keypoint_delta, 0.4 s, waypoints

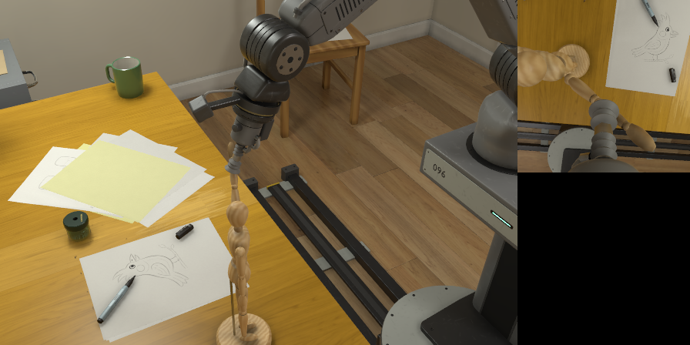R -48 537 691, -32 94 -14, -72 -15 68, 40. Camera 857, -1 62 79, 100 2 0

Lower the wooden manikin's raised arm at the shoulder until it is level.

R498531517
